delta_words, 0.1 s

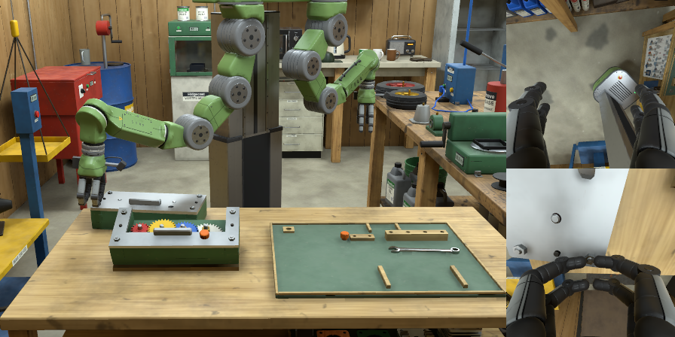R -452 568 1431, -12 99 -1, 6 0 -100, 9, tips 18 -13 130, 18 12 130, -18 10 130, -18 -10 130. L 445 519 2163, 0 100 0, -11 0 -99, 126, tips 18 74 147, 18 -74 147, -18 -74 147, -18 74 147. Base. Camera 1498, 0 31 95, 100 0 0

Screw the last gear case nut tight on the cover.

R right 2 down 1 away 9 cw 28 close 9t500502499i500497499m500498499r500502499 L right 0 B500500500
